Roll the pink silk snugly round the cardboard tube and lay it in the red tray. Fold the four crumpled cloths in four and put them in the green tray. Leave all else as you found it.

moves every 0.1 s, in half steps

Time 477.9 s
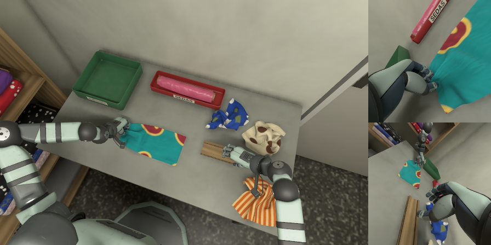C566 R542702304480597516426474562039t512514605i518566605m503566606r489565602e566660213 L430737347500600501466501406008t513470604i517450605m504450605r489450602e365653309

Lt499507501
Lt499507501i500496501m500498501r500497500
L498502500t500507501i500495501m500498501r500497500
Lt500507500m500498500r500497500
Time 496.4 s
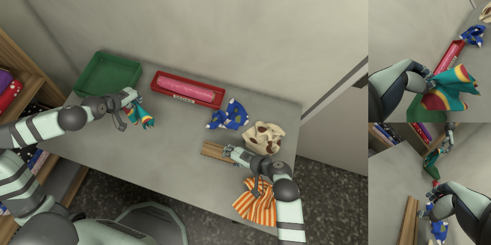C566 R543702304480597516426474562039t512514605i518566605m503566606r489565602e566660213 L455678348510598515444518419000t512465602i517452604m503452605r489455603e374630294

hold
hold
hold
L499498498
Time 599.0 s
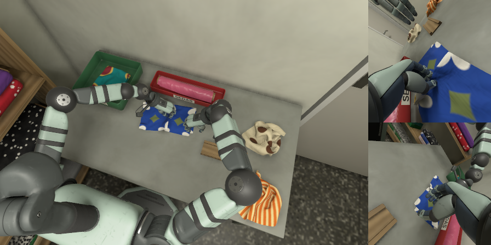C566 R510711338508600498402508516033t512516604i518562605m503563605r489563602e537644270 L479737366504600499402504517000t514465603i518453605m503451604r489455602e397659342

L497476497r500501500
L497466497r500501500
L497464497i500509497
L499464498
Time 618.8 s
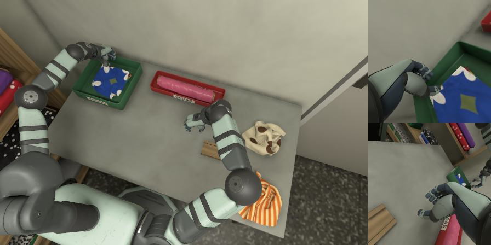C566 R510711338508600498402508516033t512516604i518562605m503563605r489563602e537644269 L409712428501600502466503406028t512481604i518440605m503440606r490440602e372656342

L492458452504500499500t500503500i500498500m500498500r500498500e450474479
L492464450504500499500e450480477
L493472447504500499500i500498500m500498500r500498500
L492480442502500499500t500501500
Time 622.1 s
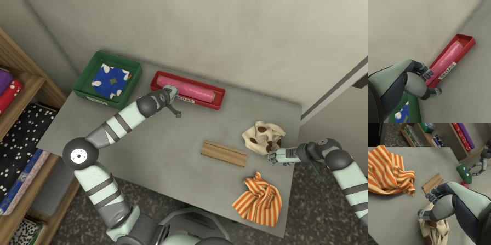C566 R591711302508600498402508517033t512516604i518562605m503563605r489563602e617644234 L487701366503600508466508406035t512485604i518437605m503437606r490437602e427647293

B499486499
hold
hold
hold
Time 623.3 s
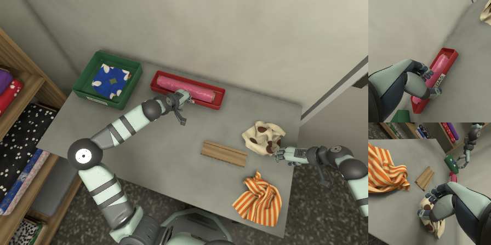C566 R597711305498600504408497539033t513516604i518562606m503562605r489563602e627649227 L501704362508599509443512419035t512485604i518437605m503437606r490437602e430649293

R516500510509530513500 L545510485505532497500
R514500510509530513500t500501500 L543510484503532497500
R514500512509528513500 L543510484503532497500
R514500512509528513500i500499500 L545510487503532497500
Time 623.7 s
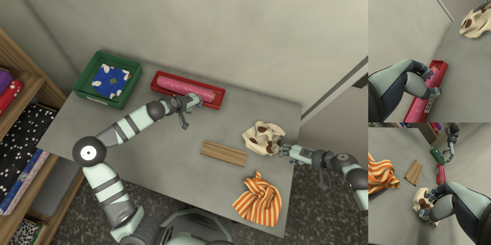C566 R600711308490599512420485558032t513517604i518562605m503562605r490562602e632656221 L511706359512599509425515436035t512485604i518437605m503437606r490437602e432651295

R515500512509528513500t500503500i500498500m500499500 L545510487503532495500
R515500512509528513500t500507499i500496499m500497499 L545510485505532495500
R514500512507528512500t500501500i500499500m500499500 L545510485505532497500
R512500511507530512500r500499500 L545510485503532497500
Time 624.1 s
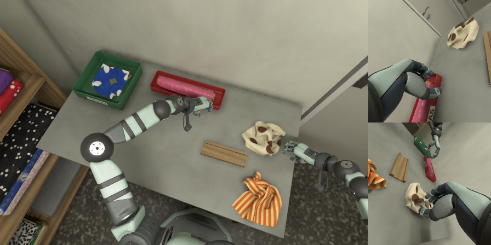C566 R604711311484596521437474573026t513520604i518559605m503560605r490562602e636661216 L521709356517598508412519457035t512485604i518437605m503437606r490437602e436653298

R512504511512528511500i500502501 L545514485501530494500
R511508513515528508500i500501500 L545516485502530492500
R509510515515528506500 L545518485502528490500e525528523
R505512514515526506500i500499500r500499500 L545520485501528490500e527532523
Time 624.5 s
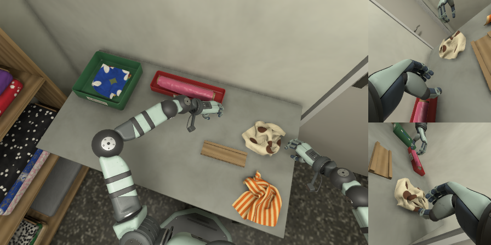C566 R606713315484593534456462581029t513519604i518560605m503560605r490561602e638666211 L532713353525597505406525478035t512485604i518437605m503437606r490437602e442657303

R504514516517526504500 L545522485501528490500
R506514516517528504500m500499500 L546522483501526490500
R507516514517528504500t500504500i500498500m500498500 L546522483501526488500
R504514516517526504500t500501500i500499500m500499500 L547522485501528488500t501499500
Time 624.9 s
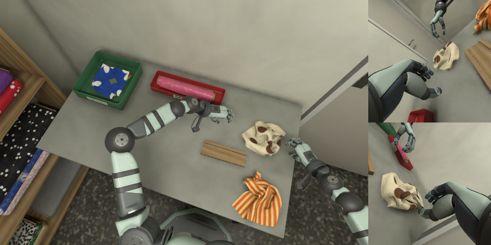C566 R608717319489586549475450583026t513520604i518559605m503559605r490560602e639671209 L543718349533594499406533498035t512485604i518437605m503437606r490436602e449663307

R504514516517526504500 L545522485501528490500
R504514516517528506500r500499500 L545522485501526490500
R504514516515526506500 L543520486501524490500
R505512514514522503500 L536518489500522492500m500501500
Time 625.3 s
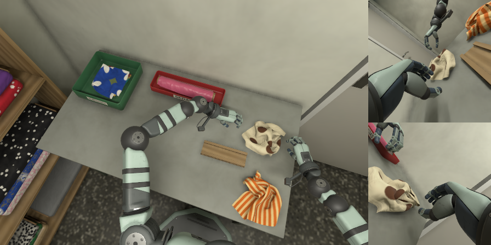C566 R610719323495580559492440580026t513520604i518559605m503559605r490559602e640675211 L552722347538592493409539515035t513484604i518437605m503437606r490437602e459670311

R502508509512516503500 L527514490500516494500
R499506504508510502500e502516509 L518508492501510494500
R498502500504506499500 L507502496501506496500
hold
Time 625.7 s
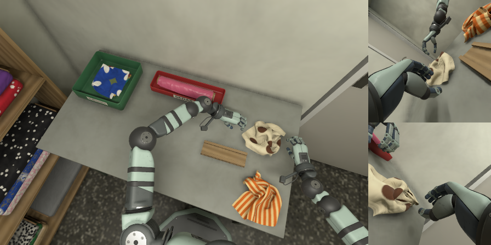C566 R610721325500576565500435576026t513520604i518559605m503559605r490559602e640678213 L557724345541590489413543523034t513484604i518437605m503438606r490437602e464673312

R498498500500500500500 Lm500499500
R498498500
hold
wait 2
R498496500 L496498499
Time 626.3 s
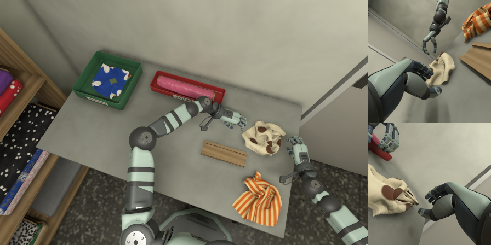C566 R610721325500576564500436576026t513520604i518559605m503559605r490559602e640678213 L557724345541590489413543523035t513484604i518437605m503437606r490436602e464674312

R498496501
L496498499
hold
hold
hold
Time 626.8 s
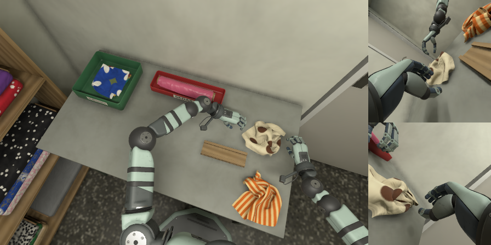C566 R610720325500576564500436576026t513520604i518559605m503559605r490559602e640678213 L557724345541590489413543523035t513484604i518437605m503437606r490437602e464673312

R500500502500494500500
R502504507500488500500
R505506512500482500500
R508508517500476500500
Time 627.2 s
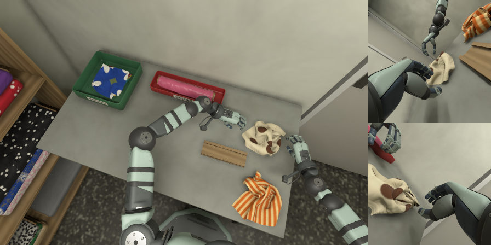C566 R611721327494576564494436576026t513520604i518559605m503559605r490559602e639678214 L557724345541590489413543523035t513484604i518437605m503437606r490437602e464673312

R508508517500474500500
R506508516500476500500
R501508519500484498500
R499508520
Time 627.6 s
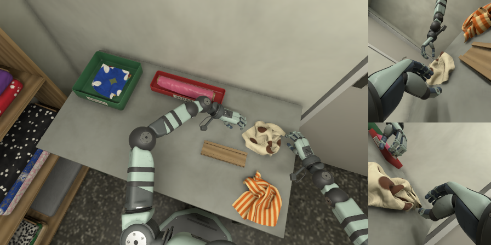C566 R612724331484577562480436574026t513520604i518559605m503559605r490559602e639679219 L557724345541590489413543523035t513484604i518437605m503437606r490437602e464673312

R495506519500498500500
R494504517
R495504513
R498502508
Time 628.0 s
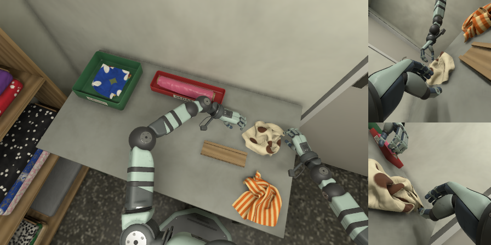C566 R611725335483577562480436574026t513520604i518559605m503559605r490559602e637679223 L557724345541590489413543523035t513484604i518437605m503437606r490437602e464673312

hold
hold
hold
R496502501
R495504505
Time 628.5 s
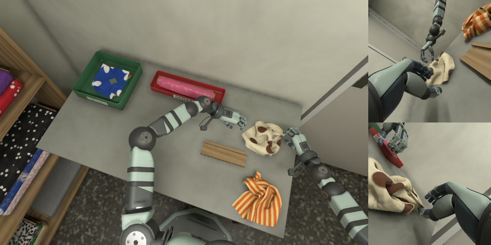C566 R611726336483577562480436574026t513520604i518559605m503559605r490559602e637679224 L557724345541590489413543523035t513484604i518437605m503437606r490437602e464673312

R496504507
R498504508
R496502507
R494498507
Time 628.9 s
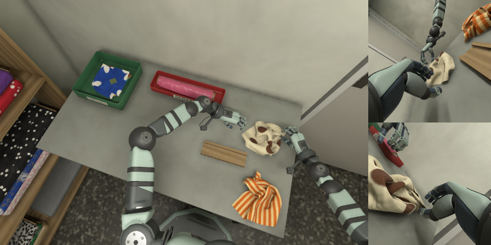C566 R611727338483577562480436574026t513520604i518559605m503559605r490559602e636680226 L557724345541590489413543523035t513484604i518437605m503437606r490437602e464673312

R496498507
R496498507
R496498507
R496496507
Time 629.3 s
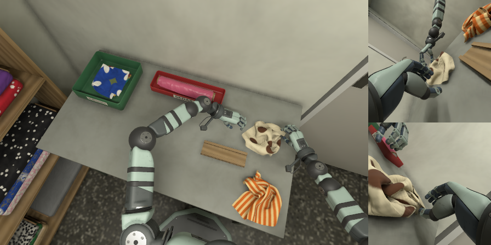C566 R610727340483577562480436574026t513520604i518559605m503559605r490559602e636680228 L557724345541590489413543523035t513484604i518437605m503437606r490437602e464673312

R496494507
R497490505
R497490503
R497490503
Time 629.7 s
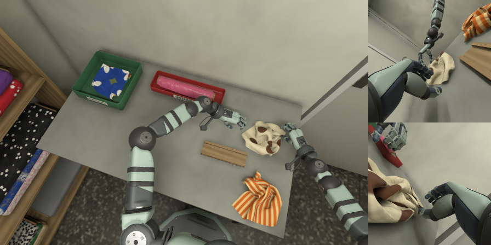C566 R610726342483577562480436574026t513520604i518559605m503559605r490559602e635679229 L557724345541590489413543523035t513484604i518437605m503437606r490437602e464673312

hold
R498496500
hold
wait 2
R497498503
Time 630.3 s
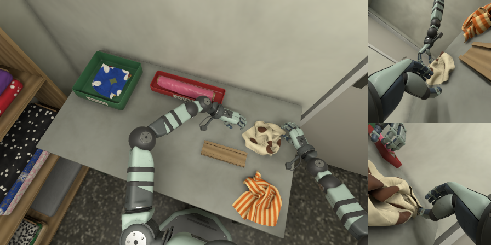C566 R610725342483577562480436574026t513520604i518559605m503559605r490559602e635679230 L557724345541590489413543523035t513484604i518437605m503437606r490436602e464673312

R498496508
R497496505
hold
hold
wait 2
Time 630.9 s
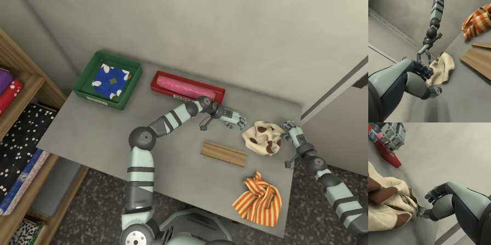C566 R609725343483577562480436574026t513520604i518558605m503559605r490559602e635679231 L557724345541590489413543523035t513484604i518437605m503437606r490437602e464673312

Rt500501500i500498500m500498500r500498500
Rt500500501i500499500m500499500r500496500
R500500498t500505499i500497499m500498499r500494500
Rt500501500i500498500m500499500r500499500
Rt500501500i500499500r500500499
R499498498t500506499i500497500m500499500r500498500
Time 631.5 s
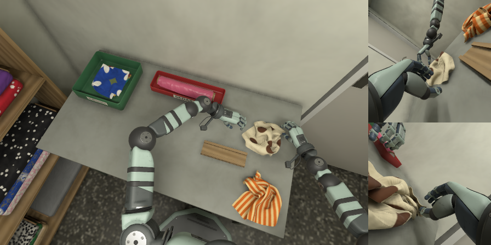C566 R610725343483577562480436574018t513525604i518554605m503557605r490554602e635679231 L557724345541590489413543523035t513484604i518437605m503437606r490436602e464673312

Rt500500501i500499500m500499500r500498500
Rt500503500i500497500m500496500r500498500
R499498498t500501500i500499500m500499500r500497500
R499498496t501508498i500495499m500498499r500496500
R499500496t500502500i500498500m500498500r500498500
Rt499503500i500497500m500496500r500498500
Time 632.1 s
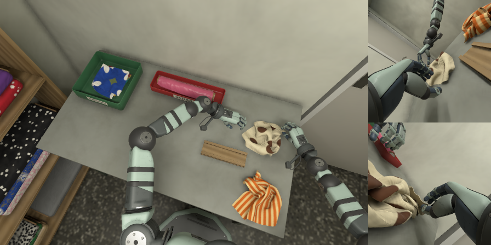C566 R610725343483577562480436574011t513528604i518551605m503553605r490550602e635679230 L557724345541590489413543523035t513484604i518437605m503437606r490437602e464673312

Rt499501501r500499500
Rt500501500i500499500m501500500r500498500
Rt501507498i500496499m500498500r500496500
Rt500501500i500499500r500501500
Rt500504499i500498500m500499500r500498500
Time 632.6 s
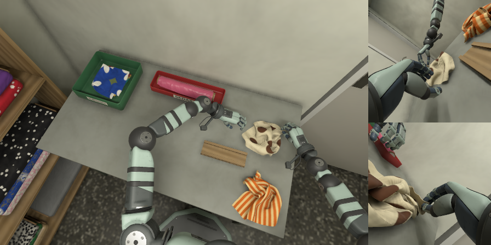C566 R610725343483577562480436574004t513532603i518548605m504551605r490547602e635679230 L557724345541590489413543523035t513484604i518437605m503437606r490436602e464673312

Rt499497501i500501501m500499500r500502500
Rt500501500i500499500r500499500
Rt501506498i500497498m500498499r500496500
R499498498t500501501i500497500m500498500r500496500
Rt500501501i500497501m500496500r500495500
Rt500501501r500495500
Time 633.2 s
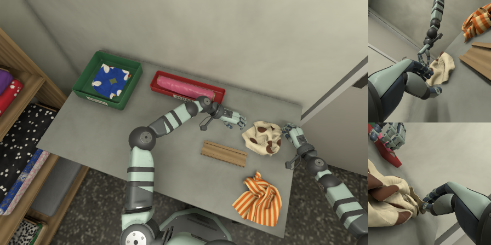C566 R610725343483577562480436574001t513534604i518546605m503548605r490544602e635679230 L557724345541590489413543523035t513484604i518437605m503437606r490437602e464673312

Rt500504500i500494499m500496500r500495500
Rt500505500i500493498m500496500r500496500
Rt500506499m500496500
Rt500507499m500495500
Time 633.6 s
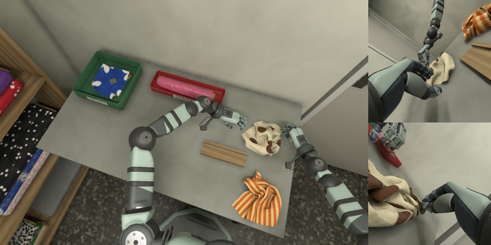C566 R610725343483577562480436574000t512533605i518544606m503543605r489539603e635679230 L557724345541590489413543523035t513484604i518437605m503437606r490437602e464673312

Rt500503499i499499500m500495500
Rt501506498i499497499m500500499
Rt501504498i499499499m500502499r500502500
R498498500i500498499m500501499r500503500
Rt501499499i500502500m500503500r500506500
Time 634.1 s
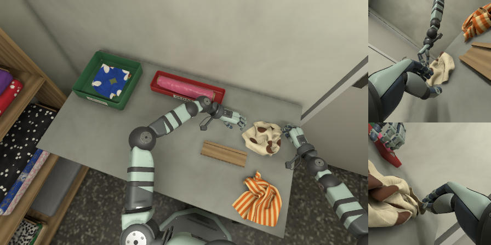C566 R610725343483577562480436574000t512533605i518544606m503543605r489540602e635679230 L557724345541590489413543523035t513484604i518437605m503437606r490437602e464673312

R498496500t501495500i500506500m500507500r500509500
Rt501492499i500510500m500509500r500512501
Rt500494500i500507500m500506500r500507500
Rt500497500i500503500r500504500
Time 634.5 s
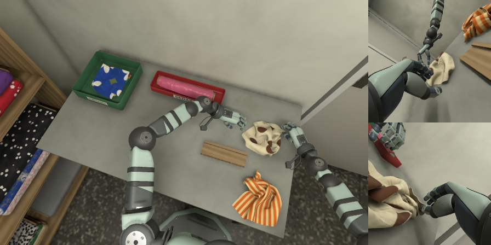C566 R610725343483577562480436574013t513527605i518553606m503552605r489552602e635679230 L557724345541590489413543523035t513484604i518437605m503437606r490437602e464673312

hold
Ri500499500
R496502501500500502500
R495504505
R496504507
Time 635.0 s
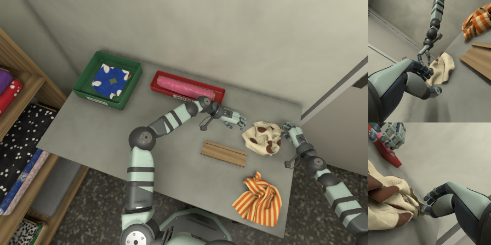C566 R609726344483577562481436574013t513526605i518552606m503552605r489552603e634679231 L557724345541590489413543523035t513484604i518437605m503437606r490437602e464673312

R496502507
hold
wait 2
R499498498t500503500i500498500m500499500r500497500
Rt500507498i500495498m500498499r500493500
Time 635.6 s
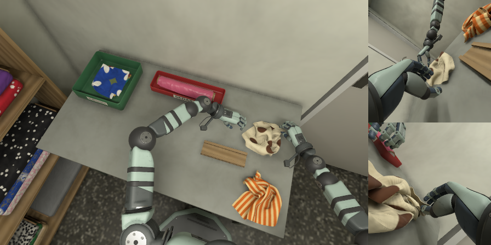C566 R609726345483577562481436574010t513528605i518551606m503551605r489551603e634680232 L557724345541590489413543523035t513484604i518437605m503437606r490437602e464673312

Rt500503500i500496500m500497500r500496500
Rt500502500i500498500m500499500r500496499
Rt500507498i500496499m500498499r500497499
Rt500499500i500499500m501500500r500501500
Rt500503499i500498499m500499500r500499500
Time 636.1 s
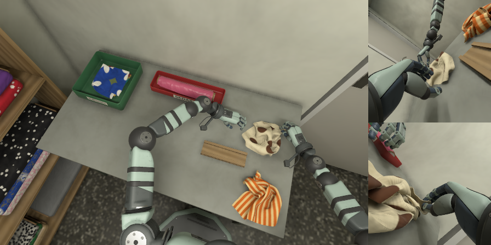C566 R609726345483577562481436574001t513534603i518546605m503549604r489545602e634680232 L557724345541590489413543523035t513484604i518437605m503437606r490437602e464673312

Rt501508497i499495498m500497499r500497500
Rt502514494i499492496m500495498
Ri499493497
hold
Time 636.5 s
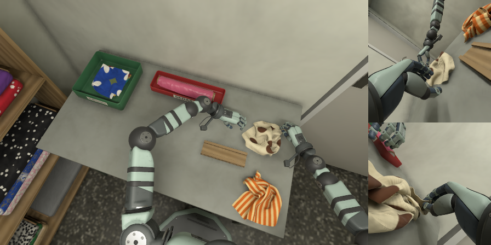C566 R609726345483577562481436574000t513536602i517545604m503545603r489543602e634680232 L557724345541590489413543523035t513484604i518437605m503437606r490437602e464673312

Rt502511496m500499500
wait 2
Ri500491497
Rt502511495m500498499
Rr500499500
R497496497t502512495 L496496499498498501500
R495490497498500500500 L492494500491494502500
R495482497496502499500 L487490501483490502500
